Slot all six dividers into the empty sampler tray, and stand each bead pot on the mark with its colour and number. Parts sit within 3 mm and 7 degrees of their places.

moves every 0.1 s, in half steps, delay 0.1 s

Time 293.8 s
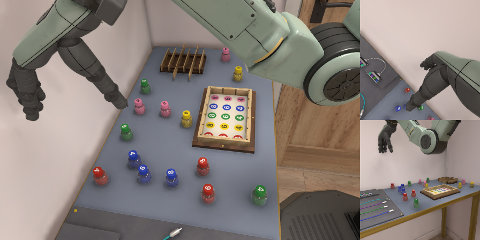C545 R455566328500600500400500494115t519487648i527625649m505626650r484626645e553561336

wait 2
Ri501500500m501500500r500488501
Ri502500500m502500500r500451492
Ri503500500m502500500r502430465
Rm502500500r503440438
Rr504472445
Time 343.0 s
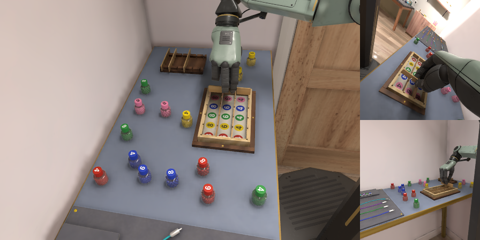C545 R527627407498600492480492402000t520548648i530565649m509564650r487551567e602564399

Rt501518494r499501500
hold
hold
hold
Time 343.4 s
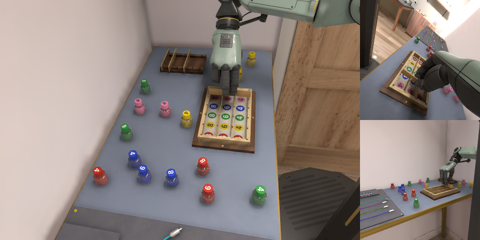C545 R527627407498600491480491402000t520548649i530566649m509565650r486552567e603564399

hold
hold
hold
R498502501504494505500
R498504499505492509500
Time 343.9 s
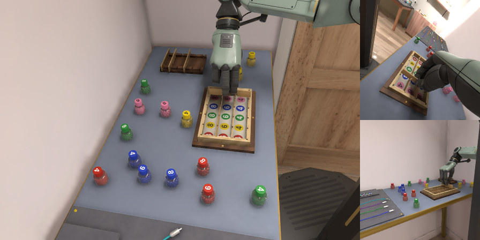C545 R527627407497600493482492402000t520548649i530566649m509565650r486552567e603564399

R499506498502494508500
R500506500
R500506500
R500506500
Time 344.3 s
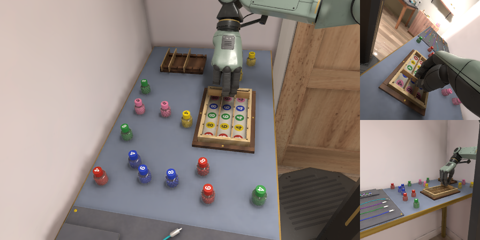C545 R527629407494600493484492402000t520548649i530566649m509565650r486552567e603565398

R502504499
R502502499
R502502499499500498500
R500504500
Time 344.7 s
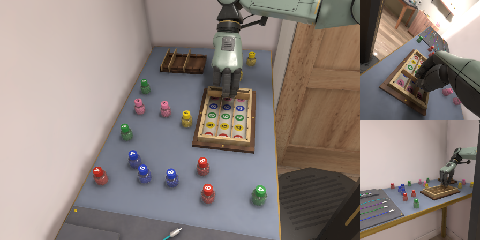C545 R527629407494600493484492402000t519548649i530566649m509565650r486552567e603565398

R498504501501500496500
hold
hold
hold
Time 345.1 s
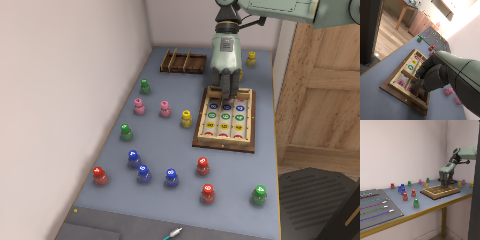C545 R527630407496600494484493401000t520548649i530566649m509565650r486552567e602564399

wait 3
R500506500
R500510500
R500512500
R500512500
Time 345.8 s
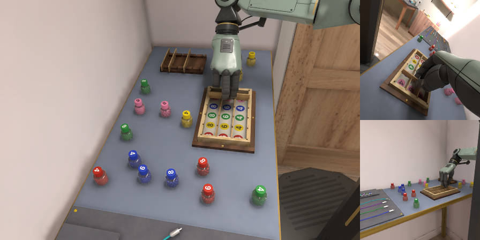C545 R527631407496600494484493401000t520548649i530566649m509565650r486552567e602564399

hold
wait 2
Rt500509497i499496499m499495498
Rt500501500i500499500m500499500
Rt500499500i500501500m500501500
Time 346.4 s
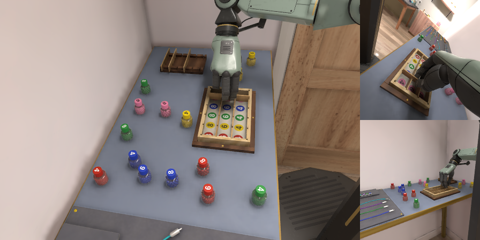C545 R527632407496600494484493401000t519548649i530566650m509565650r486552567e602564399

hold
Rt500499500i500501500m500501500
Ri500501500m500501500
Rt500495500i500505500m500506500r500500501
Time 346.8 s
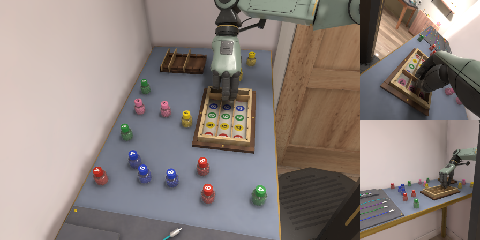C545 R527632407496600494484493401002t519546649i531567650m509566650r486552567e602564399

Rt500494499i500506500m500507499r500498505
Rm499504499r500499506
Rt500498500i500501500r501499506
R498494501i500499500r501499506
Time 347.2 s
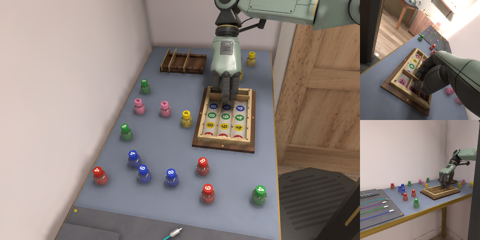C545 R527632407496600494484493401013t519540648i531573650m508572649r486551572e602564399

R498486501498502499500r500498505
R501480502r500498504
R502482506499502498500r500499503
R503488512499502498500
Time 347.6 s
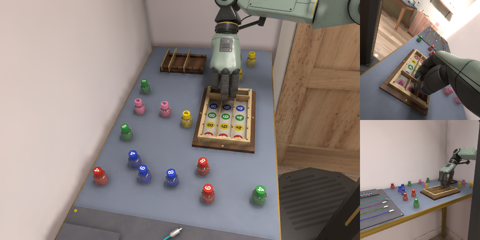C545 R527629408497600493483492402012t519540649i531572650m508572649r486548578e602564399

R503496518499502498500
R503506518499502498500
R503514510499502498500
R501520502499502498500m500500501
